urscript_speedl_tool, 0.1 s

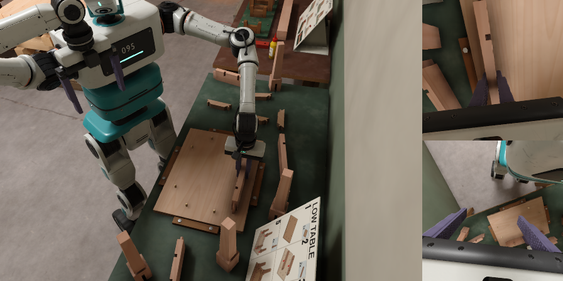R -331 566 705, 0 100 0, 72 0 69, 128. L 91 937 701, 0 100 0, -96 0 27, 20. Base. Camera 1765, -2 73 68, 100 3 0

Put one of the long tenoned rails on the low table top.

speedl(in_tool([0.000, 0.000, 0.000, 0.00, 0.00, 0.00]), a=5) # right
rq_move(0) # right
speedl(in_tool([0.002, 0.004, -0.003, 0.00, 0.00, 0.00]), a=5) # left
rq_move(255) # left
set_base([0.000, 0.000, 0.00])
